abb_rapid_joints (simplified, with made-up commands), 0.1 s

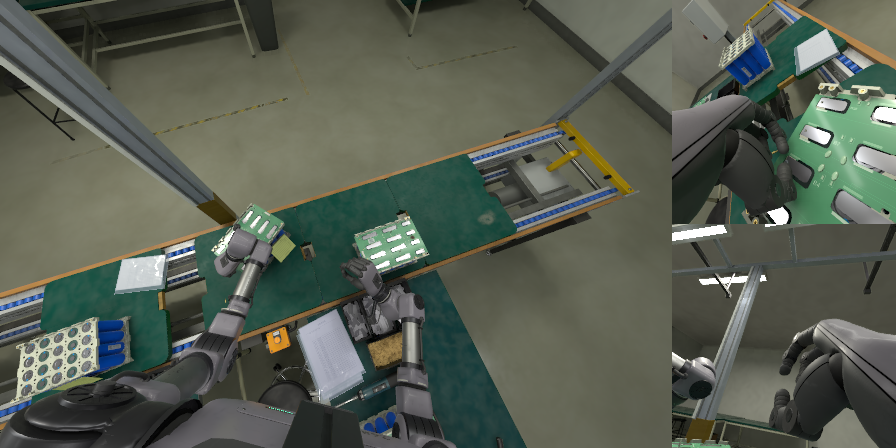R joints -13 -2 86 118 -71 -97, 347 22 1107, 28 93 -24, 38 12 92, 7, tips 16 31 108, 22 62 109, 5 43 74, -11 40 66, -27 38 59. L joints -2 9 76 -20 -97 129, 304 438 947, 1 0 -100, 62 -79 1, 2, tips 15 -34 108, 22 -59 109, 5 -43 74, -11 -40 66, -27 -37 59. Torso joints 742. Base. Camera 215 11 1829, 36 7 -93, 20 -98 0
T_ROB_R: MoveAbsJ [-12.8,-2.2,86.1,118.3,-70.5,-97.5], v10, fine, tool0;
T_ROB_R: g_MoveTo 7.1;
T_ROB_R: Set_thumb [15.7,30.7,108.0];
T_ROB_R: Set_index [22.3,62.2,109.4];
T_ROB_R: Set_middle [5.0,43.3,74.0];
T_ROB_R: Set_ring [-11.3,39.8,65.6];
T_ROB_R: Set_little [-27.0,37.5,59.0];
T_ROB_L: MoveAbsJ [-1.9,8.9,76.4,-20.3,-96.8,128.5], v10, fine, tool0;
T_ROB_L: g_MoveTo 2.3;
T_ROB_L: Set_thumb [15.0,-33.7,108.4];
T_ROB_L: Set_index [21.9,-58.6,109.3];
T_ROB_L: Set_middle [5.0,-43.4,73.8];
T_ROB_L: Set_ring [-11.3,-40.0,65.7];
T_ROB_L: Set_little [-27.0,-37.5,59.1];
Set_torso [741.7];
Set_base [0.0,0.0,0.0];

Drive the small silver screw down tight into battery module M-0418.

T_ROB_R: MoveAbsJ [-12.8,-2.2,86.1,118.3,-70.6,-97.4], v10, fine, tool0;
T_ROB_R: g_MoveTo 7.3;
T_ROB_R: Set_thumb [16.1,31.3,108.5];
T_ROB_R: Set_index [22.3,62.7,108.9];
T_ROB_R: Set_middle [5.0,43.6,73.5];
T_ROB_R: Set_ring [-11.5,39.7,65.7];
T_ROB_R: Set_little [-27.3,37.4,59.1];
T_ROB_L: MoveAbsJ [5.4,11.2,69.2,-7.1,-107.3,149.1], v600, fine, tool0;
T_ROB_L: g_MoveTo 2.2;
T_ROB_L: Set_thumb [14.9,-33.7,108.5];
T_ROB_L: Set_index [21.7,-58.6,110.0];
T_ROB_L: Set_middle [5.0,-43.5,73.9];
T_ROB_L: Set_ring [-11.3,-40.0,65.3];
T_ROB_L: Set_little [-27.0,-37.5,59.2];
Set_base [0.1,0.1,0.0];
